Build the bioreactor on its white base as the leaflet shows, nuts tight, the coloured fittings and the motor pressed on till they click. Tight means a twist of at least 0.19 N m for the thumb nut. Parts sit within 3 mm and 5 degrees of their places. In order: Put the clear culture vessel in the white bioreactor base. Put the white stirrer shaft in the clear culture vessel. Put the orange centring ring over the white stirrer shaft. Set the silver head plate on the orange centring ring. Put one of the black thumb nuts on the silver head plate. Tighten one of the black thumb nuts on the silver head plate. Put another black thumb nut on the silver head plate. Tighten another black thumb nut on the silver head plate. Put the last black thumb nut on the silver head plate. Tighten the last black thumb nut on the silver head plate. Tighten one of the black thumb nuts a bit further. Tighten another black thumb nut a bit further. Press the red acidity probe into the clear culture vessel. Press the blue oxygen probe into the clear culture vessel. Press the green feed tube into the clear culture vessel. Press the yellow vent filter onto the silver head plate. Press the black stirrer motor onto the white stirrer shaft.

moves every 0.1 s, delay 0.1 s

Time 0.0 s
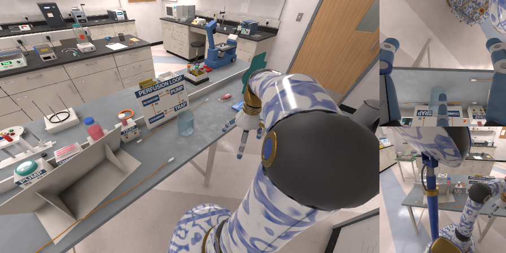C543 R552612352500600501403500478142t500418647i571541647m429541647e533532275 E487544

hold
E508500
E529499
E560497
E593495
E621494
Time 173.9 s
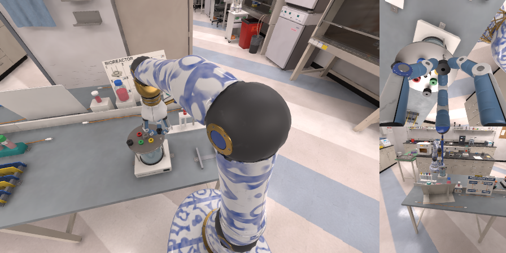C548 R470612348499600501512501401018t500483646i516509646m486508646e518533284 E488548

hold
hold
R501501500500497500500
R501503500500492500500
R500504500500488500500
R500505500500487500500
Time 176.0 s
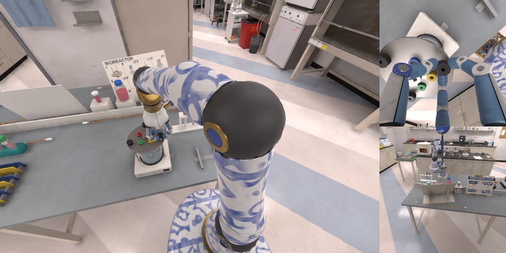C548 R470618348500600501539501408018t500483646i516509646m485508645e517533285 E488548

hold
hold
hold
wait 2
R500500499501500499500
R500500499503500498500
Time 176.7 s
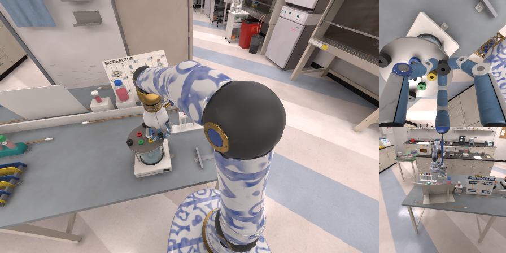C548 R470618348501600502538501408018t500483646i516509646m485508645e517533285 E488548

R500502499m514493493
R500504499
R501505500
R501505501
R500504500
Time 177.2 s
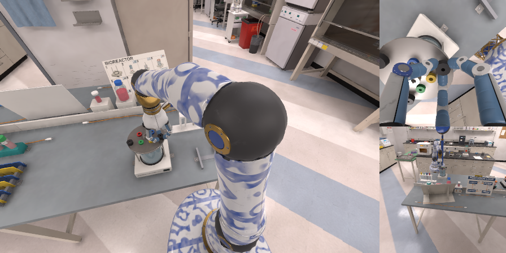C548 R470620348502600504539503408018t500483646i515509646m485508646e517533285 E488548

R501504500
R501500500
hold
R501500501
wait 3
R501500501500503500500
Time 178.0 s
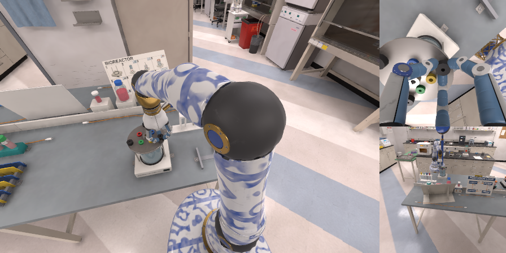C548 R470620348502600504539503408018t500483646i515509646m485508646e517533285 E488548

R501500501500510500500
R501500501500529500500
R501500501500548500500
R501500501500558499500
R501500500500560499500
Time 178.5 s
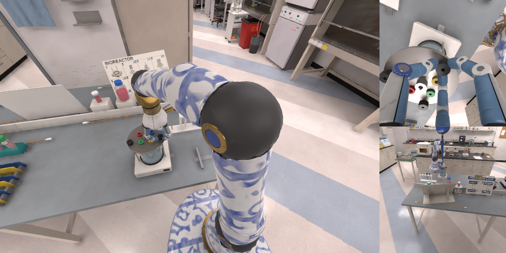C548 R470620348503600502488503401018t500483646i515509646m485509646e515534286 E488548

R501500500500560500500
R501500500500559500500
R501500500500560499500
R501500500500560499500
R501500500500559500500
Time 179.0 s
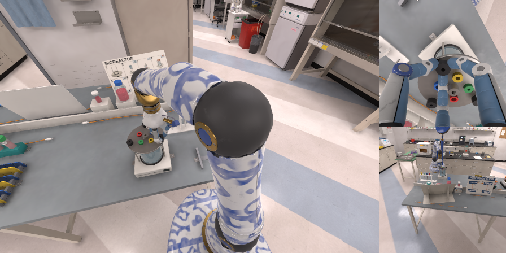C548 R470620348504600498405503467018t500483646i515509646m485509646e514534287 E488548

R501500500500559500500
R500500500500559500500
R500500500500559500500e496500496
R500500500500559500500
R500500500500558499500
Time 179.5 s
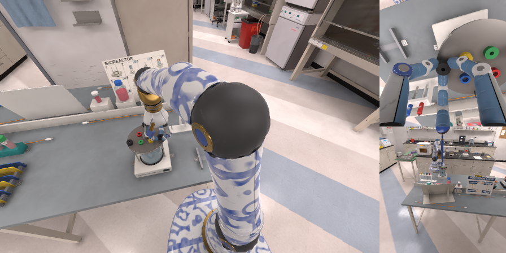C548 R470620348500600496429502570018t500483646i516508646m485509646e513534285 E488548

R500500500500559500500
R499500500500559500500
R500500500500559500500
R499500500500559500500
R499500500500559500500
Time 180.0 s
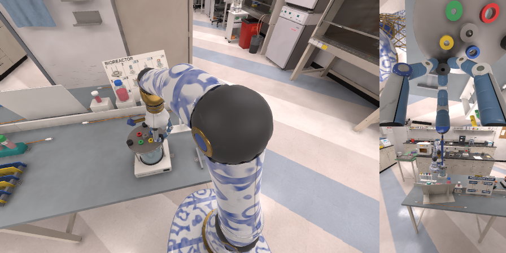C548 R470620348496600498531503595018t500483646i516508646m485508646e514534283 E488548

R499500501500558499500
R500500501501559499500
R500500501501559500500
R500500501501559500500
R500500501500559500500
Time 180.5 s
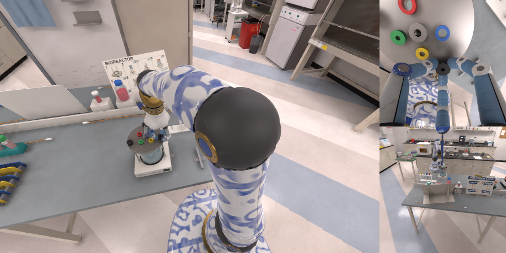C548 R470620348497600502599503515018t500483646i516508646m485508646e514533282 E488548

R500500501500559500500e493501496
R500500501500556499500
R500500501500543499500
R501501501500529499500
R501501501500522500500e481504490
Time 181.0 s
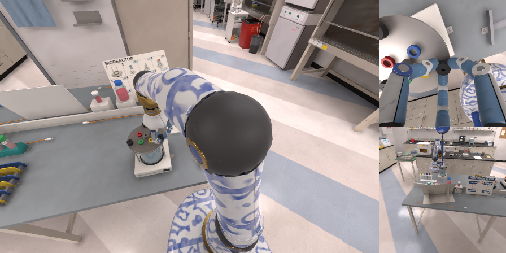C548 R470620348500600503569502428018t500483646i515509646m485509646e511534280 E488548

R501501501500520500500e465509479
R501500501501520499500e458514476
R501500501501517499500e461515479
R501500501501510500500
hold
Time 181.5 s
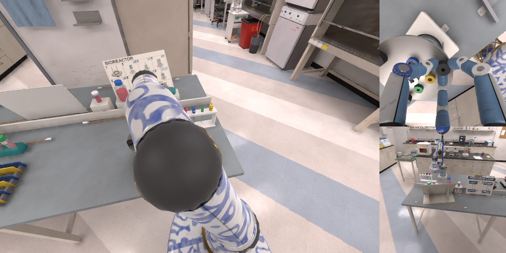C548 R470620348501600504540503408018t500483646i515509646m485509646e495539271 E488548

hold
R501500500500500500500
hold
hold
hold
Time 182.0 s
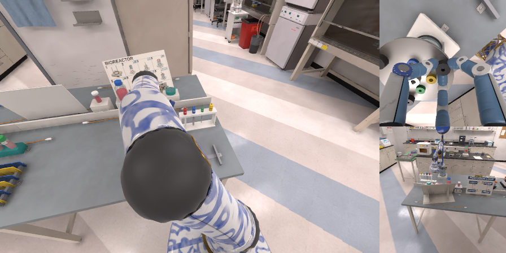C548 R470620348501600504538503408018t500483646i515509646m485509646e495539271 E488548

R500500500500500500500
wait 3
R501500501500496499500t501510495i487492493m512493494
R501500501500489499500t500504498i495497497m505497498e499500500
R501500501500471500500t500499500i501500500m500501500
R501500501500452500500t500499500m500501500
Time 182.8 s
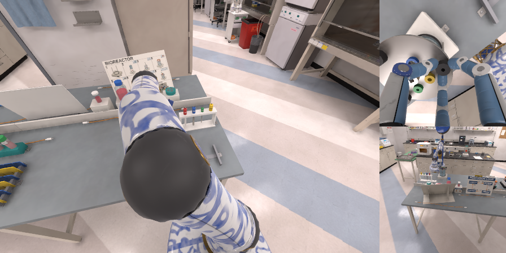C548 R470620348500600504565503424021t500482646i516510646m483509646e496538272 E488548

R501500501499443500500t500498500i502500500m499501500
R501500500499441500500t500498500i502500500
R500499500500440500500m500501499
R501499500500441501500m500501499
R500500500499441500500
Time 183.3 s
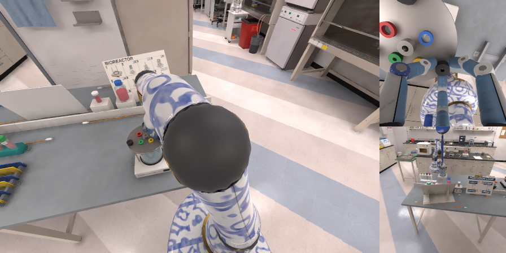C548 R470620348498600502599502514025t500480646i518510646m482510646e507535278 E488548

R500500500499441500500t500499500m499501500e503500505
R500500500500441500500
R500500500500441500500
R500499500499441500500t500499500i501501500
R500499501499441500500m499500501
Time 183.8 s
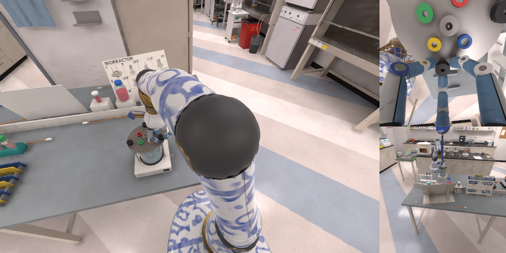C548 R470620348498600499531502595026t500479646i518510646m482511646e509534281 E488548

R500500501500441500500t500499501
R500500500500441500500
R500500499500441501500
R500500500500441501500e501500501
R500500500500441500500
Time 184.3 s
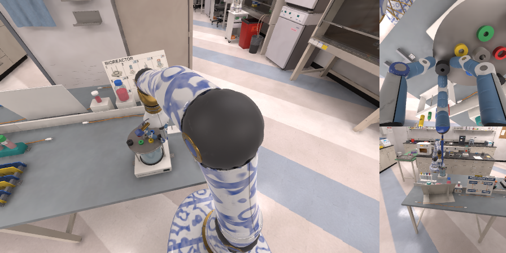C548 R470620348499600498429501570028t500478647i519511646m480511647e510534283 E488548

R499500500500441500500
R500499500500441500500
R501499500500441500500
R500500500500441501500
R500500500500442501500
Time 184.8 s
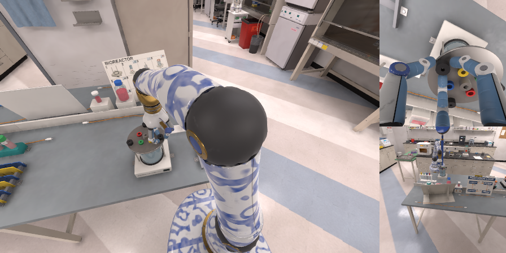C548 R470620348501600499406501466028t500478647i519511646m480511647e512534284 E488548

R500499500500442501500
R500499500500441501500
R500500500500441501500
R501500500500441501500e500500499
R501500500500441501500
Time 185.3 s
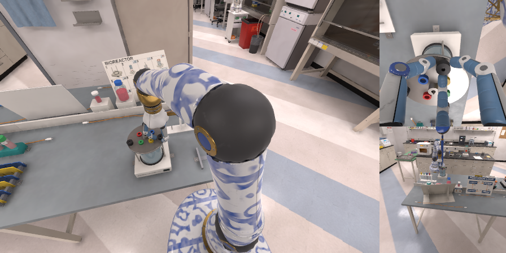C548 R470620348500600500488500401028t500478647i519511646m480511647e514534284 E488548

R500500499500445500500
R500500500500466500500
R500500500500488500500
R500500500500498500500
hold
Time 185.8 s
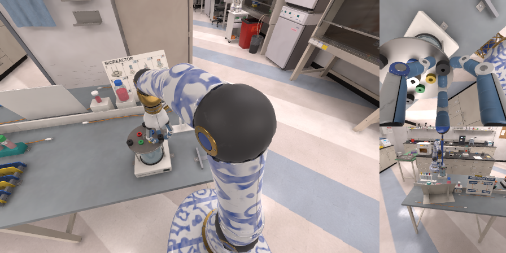C548 R470620348500600500540500408028t500478647i519511646m480511647e514534284 E488548

hold
R500499500500503500500t500504500i499499501m503499500
R500500500500510500500t500506500i497498501m505498500
R500500500500529500500t500506500i496498500m505497500
R500500500500548500500t500501500i495497500m505497500
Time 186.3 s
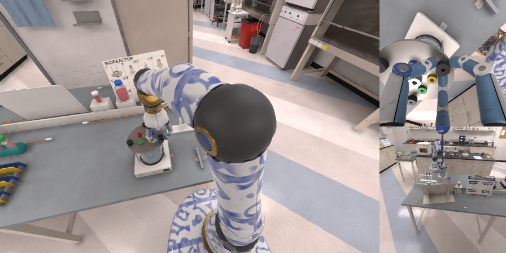C548 R470620348500600500520500402022t500482647i517510647m484510647e514534284 E488548

R500500500500557500500t500503498i496498498m503497498
R500500500500559499500t500508496i490495495m508494495
R500500500500559499500t500513494i484493491m514491491
R500500500500559500500t500514493i483492490m516489490
R500499500500559500500i483492491e496500496
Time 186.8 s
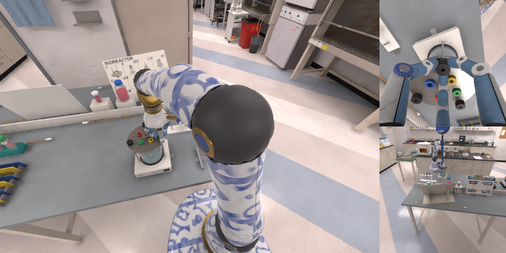C548 R470620348500600500416500446018t500484646i516508646m486510646e513534284 E488548

R500499500500559500500t500513494m515489491
R500499500500560499500i483493491
R500499500500559499500
R500499500500559500500
R500499500501559500500
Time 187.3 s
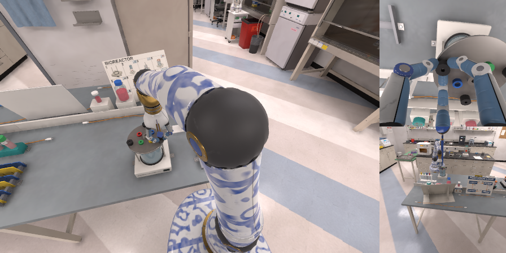C548 R470620348500600500415500552018t500484646i516508646m485509646e512534283 E488548

R500499501500559500500
R500499501500559500500e494501497
R500499501500559500500
R500499501501559499500
R500499501500560499500
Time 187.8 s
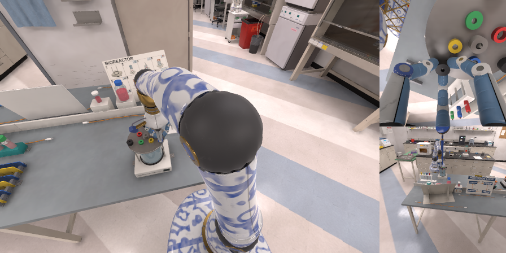C548 R470620348500600500498500600018t500483647i516508646m485509646e509534281 E488548

R500499500500559500500
R501499500501559500500e494501494
R501499500501559500500
R500499500500559500500
R501499501500559500500
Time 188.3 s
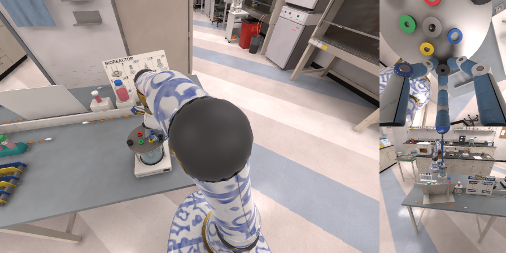C548 R470620348499600499593501536018t500483646i515508646m485509646e506535279 E488548

R501499500500559499500i483494492m515489491
R500499500500559499500e486504492
R501499500500559499500
R500499500501559499500
R500499500501559499500e479508489
